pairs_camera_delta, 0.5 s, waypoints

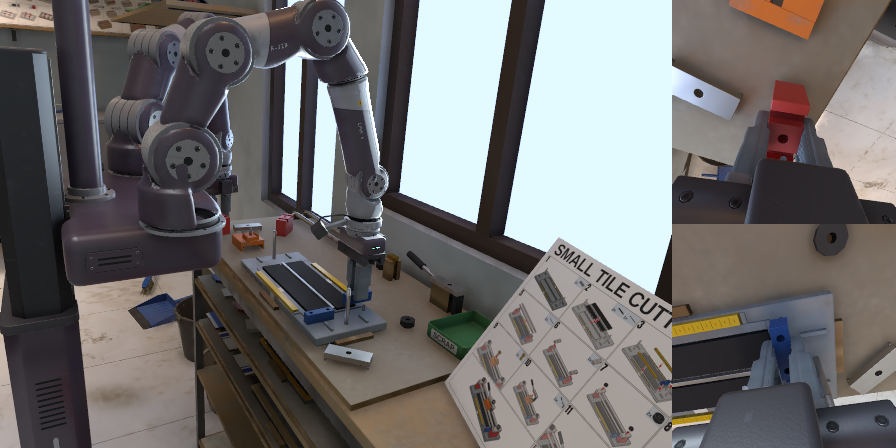R 42 132 976, -6 95 30, 50 29 -82, 15. L -332 -19 1412, -6 95 30, -74 16 -65, 29. Base. Camera 497, 6 -95 -30

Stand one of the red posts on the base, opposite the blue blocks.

R: position x=-2 y=+24 z=+8 rotation rx=+0.3 ry=+0.4 rz=+0.1 grip=-15 | L: position x=+56 y=-36 z=-75 rotation rx=+1.4 ry=-21.3 rz=-6.8 grip=-29 | base forward=+0 left=+0 turn_left=+0.0
